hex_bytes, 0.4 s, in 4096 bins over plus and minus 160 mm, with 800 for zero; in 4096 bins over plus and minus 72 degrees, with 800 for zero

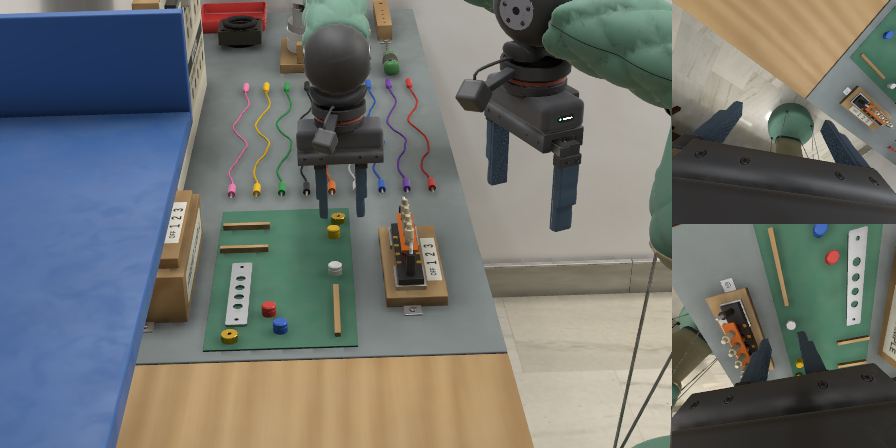R -8 680 1335, 1 100 0, -100 1 -2, 38. L 188 525 1051, 0 100 0, -41 0 91, 110. Camera 790, -1 47 88, 100 2 0

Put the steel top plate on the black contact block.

918C6B96E800800800A837F78037FB800800800000
